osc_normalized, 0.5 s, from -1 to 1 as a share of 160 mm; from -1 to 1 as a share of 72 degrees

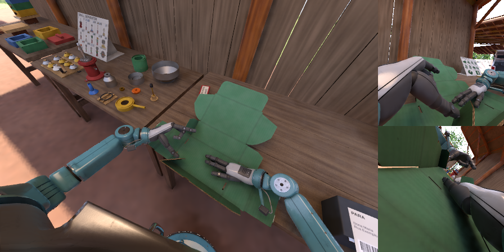R 421 -31 731, 13 36 -93, 22 90 38, 30, tips 55 104 75, 27 143 97, 5 153 102. L 435 147 865, -8 -90 -43, -80 31 -51, 70, tips 15 10 123, 16 -106 124, 6 -44 75. Base. Head 20 50. Camera 149 26 1333, 61 22 -76, 34 -94 0

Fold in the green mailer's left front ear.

[0.000, 0.000, 0.000, 0.000, 0.000, 0.000, 0.69, 0.000, 0.000, 0.000, -0.001, -0.013, 0.002, 0.000, 0.000, 0.000, 0.154, 0.161, 0.185, -0.061, 0.244, 0.100, -0.47, 0.001, 0.004, 0.001, 0.000, 0.000, 0.000, 0.000, 0.000, 0.000, 0.000, 0.000, 0.000, 0.000, 0.000]
